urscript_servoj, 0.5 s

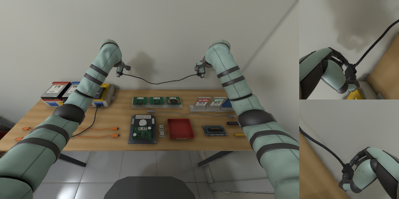R joints 63 39 -15 80 63 -111 47, 661 -298 1004, 2 -24 -97, 100 6 0, 11, tips 14 22 91, 15 55 92, 5 38 53. L joints 69 25 -20 77 56 -115 55, 668 175 1005, 3 24 -97, -99 10 -1, 11, tips 15 -22 91, 15 -54 92, 5 -37 53. Torso joints 227. Base. Head 0 40. Camera 156 -1 1349, 67 0 -74, 0 -100 0
servoj([1.0958, 0.6750, -0.2675, 1.3943, 1.0978, -1.9291, 0.8243]) # right
rq_move(220) # right
set_thumb([0.014, 0.022, 0.091]) # right
set_index([0.015, 0.055, 0.092]) # right
set_middle([0.005, 0.038, 0.053]) # right
servoj([1.2055, 0.4364, -0.3456, 1.3406, 0.9829, -2.0074, 0.9623]) # left
rq_move(220) # left
set_thumb([0.015, -0.022, 0.091]) # left
set_index([0.015, -0.054, 0.092]) # left
set_middle([0.005, -0.037, 0.053]) # left
set_torso([0.227])
set_base([0.000, 0.000, 0.0000])
set_head([-0.0008, 0.6908])

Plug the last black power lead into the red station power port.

servoj([0.8977, 0.7307, -0.2195, 1.8760, 1.3982, -2.0958, 0.8474]) # right
rq_move(255) # right
set_thumb([0.014, 0.032, 0.087]) # right
set_index([0.017, 0.044, 0.086]) # right
set_middle([0.005, 0.037, 0.053]) # right
servoj([0.9401, 0.5855, -0.2329, 1.8637, 1.3412, -2.1997, 0.8985]) # left
rq_move(255) # left
set_thumb([0.015, -0.032, 0.087]) # left
set_index([0.017, -0.043, 0.086]) # left
set_base([0.000, 0.000, -0.0001])
